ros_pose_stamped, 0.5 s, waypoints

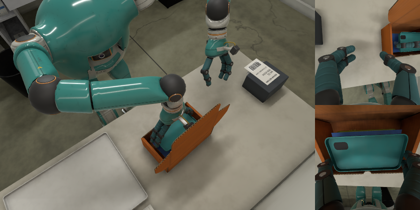R 572 -6 78, 3 0 -100, 2 -100 0, 126, tips 0 -86 139, 12 84 140, -12 84 140. L 550 220 137, 42 -26 -87, -11 -97 24, 56, tips 0 37 145, 12 -36 147, -12 -36 147. Base. Camera 814 -232 794, -42 29 -86, 64 77 -5
right_pose: {position: {x: 0.5721, y: -0.0059, z: 0.0784}, orientation: {x: -1.000, y: -0.011, z: -0.015, w: 0.002}}
right_gripper: {position: 0.1261}
right_thumb: {thumb_x: 0.0000, thumb_y: -0.0858, thumb_z: 0.1389}
right_index: {index_x: 0.0115, index_y: 0.0842, index_z: 0.1401}
right_middle: {middle_x: -0.0115, middle_y: 0.0842, middle_z: 0.1405}
left_pose: {position: {x: 0.5497, y: 0.2204, z: 0.1365}, orientation: {x: 0.967, y: -0.028, z: 0.220, w: 0.128}}
left_gripper: {position: 0.0561}
left_thumb: {thumb_x: 0.0000, thumb_y: 0.0373, thumb_z: 0.1453}
left_index: {index_x: 0.0115, index_y: -0.0360, index_z: 0.1466}
left_middle: {middle_x: -0.0115, middle_y: -0.0360, middle_z: 0.1466}
base: {forward: 0.0000, left: 0.0000, turn_left: 0.000}

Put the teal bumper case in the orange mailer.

right_pose: {position: {x: 0.5711, y: -0.0060, z: 0.0490}, orientation: {x: -1.000, y: -0.011, z: -0.015, w: 0.002}}
right_thumb: {thumb_x: 0.0000, thumb_y: -0.0830, thumb_z: 0.1404}
right_index: {index_x: 0.0115, index_y: 0.0828, index_z: 0.1406}
right_middle: {middle_x: -0.0115, middle_y: 0.0826, middle_z: 0.1411}
left_pose: {position: {x: 0.5496, y: 0.2203, z: 0.1362}, orientation: {x: 0.967, y: -0.028, z: 0.220, w: 0.128}}
left_gripper: {position: 0.0566}
left_thumb: {thumb_x: 0.0000, thumb_y: 0.0376, thumb_z: 0.1456}
left_index: {index_x: 0.0115, index_y: -0.0363, index_z: 0.1467}
left_middle: {middle_x: -0.0115, middle_y: -0.0363, middle_z: 0.1466}
base: {forward: 0.0000, left: 0.0001, turn_left: 0.000}
